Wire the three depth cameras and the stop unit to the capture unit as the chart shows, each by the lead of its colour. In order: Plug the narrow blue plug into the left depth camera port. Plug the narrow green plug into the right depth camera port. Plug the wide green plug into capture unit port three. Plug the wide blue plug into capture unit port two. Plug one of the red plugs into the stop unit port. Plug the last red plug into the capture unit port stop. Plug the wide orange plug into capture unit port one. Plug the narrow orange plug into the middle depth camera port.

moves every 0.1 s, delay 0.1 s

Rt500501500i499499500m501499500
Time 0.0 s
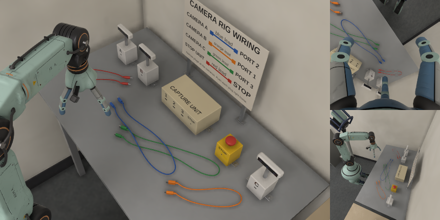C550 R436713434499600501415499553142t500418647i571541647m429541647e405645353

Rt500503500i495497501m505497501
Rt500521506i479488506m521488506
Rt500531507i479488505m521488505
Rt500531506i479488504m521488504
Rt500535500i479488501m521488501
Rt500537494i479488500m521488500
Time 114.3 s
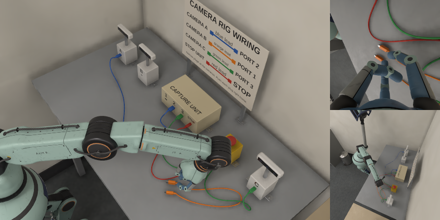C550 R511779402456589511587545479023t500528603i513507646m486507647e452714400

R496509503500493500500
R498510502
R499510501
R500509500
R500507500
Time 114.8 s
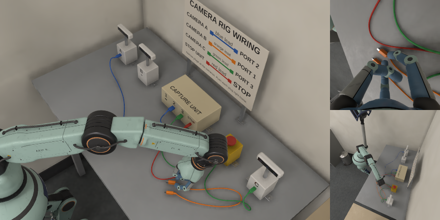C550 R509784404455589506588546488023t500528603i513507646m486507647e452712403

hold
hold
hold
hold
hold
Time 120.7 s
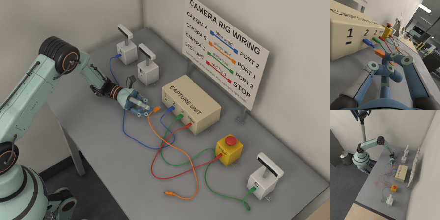C550 R484777480585504448448502415012t500528603i506503645m494504645e411699472

R509505526500500500500
R507504520
R504502511500500500500
hold
hold
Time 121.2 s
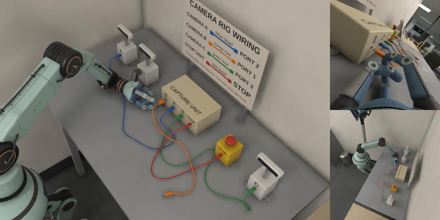C550 R488779491585504447447502415012t500528603i506503645m494504645e411708477

hold
hold
hold
hold
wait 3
R501501501
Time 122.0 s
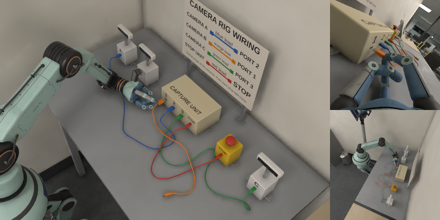C550 R488779491585504448447502415012t500528603i506503645m494504645e411708477

R502501502
R502500502
R502500502
R503500502
R503500502498499502500
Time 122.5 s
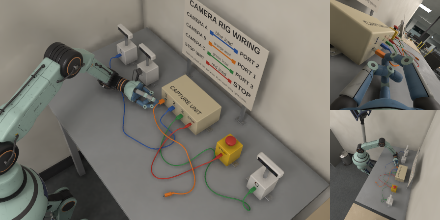C550 R489779492585504447447502415012t500528603i506503645m494504645e411709477

R503501502495498503500
R503501503493498505500
R503502504492498506500
R505501505495498505500
R507501506498498502500
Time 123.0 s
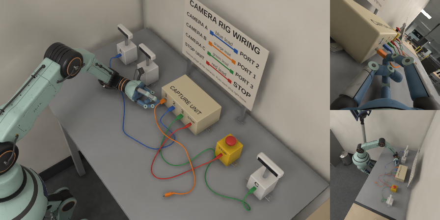C550 R490780493586505449450489414015t500528603i506507645m494507645e412709477

R508500507t500500499
R508500508i479491485m522491485
hold
Rt500500501i479487485m522487484
hold
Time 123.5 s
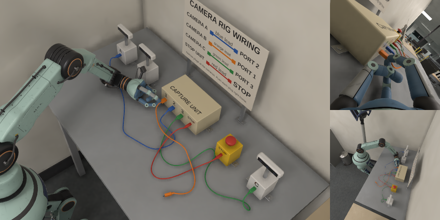C550 R492780495586506450451487414020t500529602i506512645m494511646e412710477

R504500502
hold
hold
R502500500
R500500498
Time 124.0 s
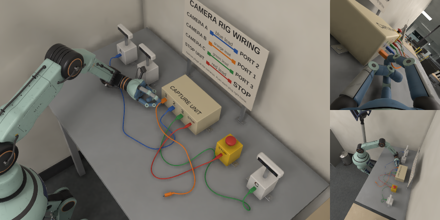C550 R492780495586506450451487414019t500529603i505511645m494510646e412710477

R498500496
R497500496
R498500498500500500500
hold
hold
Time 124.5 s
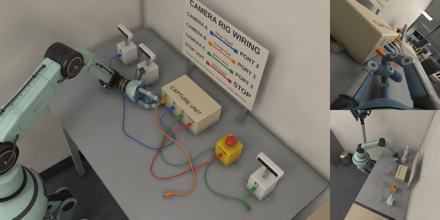C550 R491780493587506450451487414013t500529603i506504644m494504645e412708476

Ri499501498m501501498
Rt500500499i507504500m493504500
Rt500500498i508505500m492505500
Ri509506499m492506499
Ri502501501m497502501
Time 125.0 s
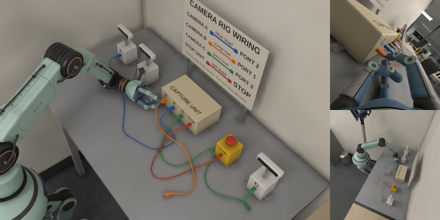C550 R491780493587506450451487414019t500529602i510507644m490506644e412708476

Ri498498502m502499502
Rt500500501i496497502m508494500
Rt500500502m508495501
Ri498498501m503498501
Rm499501501
